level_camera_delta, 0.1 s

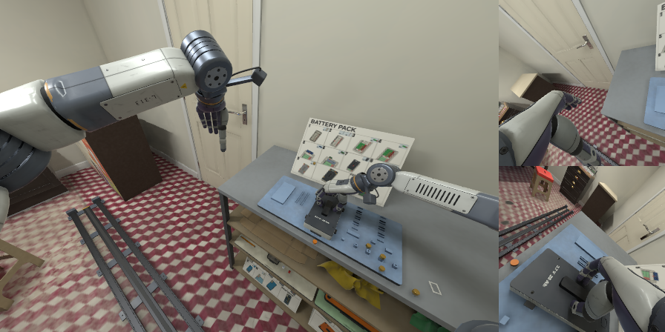R 306 504 436, 0 100 2, -82 -1 58, 38, tips 15 19 124, 23 72 125, 6 72 125, -10 41 59, -22 41 53. L -83 218 446, 0 100 0, 23 0 -97, 96, tips 15 12 123, 21 -106 124, 4 -106 125, -13 -107 122, -28 -104 102. Base. Camera 559, 0 58 81, 100 0 0

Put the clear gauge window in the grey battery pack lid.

R499490500500500500499t500502500i500501500m500501500r500499505l501498503 L500500500
